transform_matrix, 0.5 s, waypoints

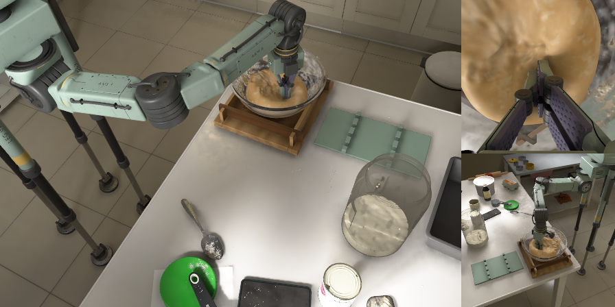R 671 423 81, 2 1 -100, 60 80 2, 0. Base. Camera 1069 -302 912, -39 45 -81, 81 58 -6
matrix: -0.797 0.604 0.017 0.671 0.604 0.797 0.013 0.423 -0.006 0.020 -1.000 0.081; gripper: 0.000
base: 0.000 0.000 0.000

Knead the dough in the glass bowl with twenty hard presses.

matrix: -0.797 0.604 0.004 0.659 0.604 0.797 0.001 0.439 -0.003 0.003 -1.000 0.100
